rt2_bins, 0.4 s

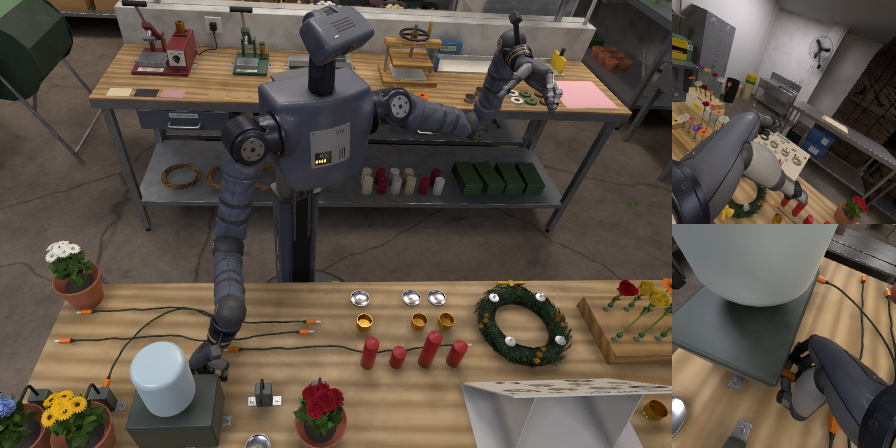R 458 -486 43, 42 9 -90, -41 -87 -28, 2, tips 14 37 105, 18 61 109, 6 46 62, -10 44 56, -23 42 51. L 383 381 607, 48 -78 -40, -88 -44 -20, 96, tips 15 12 123, 21 -106 124, 4 -106 125, -13 -107 122, -28 -104 102. Base. Camera 994 -513 1114, -60 38 -71, 48 88 7

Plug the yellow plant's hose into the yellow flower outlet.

0 130 129 128 128 128 128 255 128 128 128 128 128 128 128 128 128 128 128 128 128 128 128 128 128 128 128 128 128 0 128 128 128 128 128 128 128 128 128 128 128 128 128 128 128 128 128 128
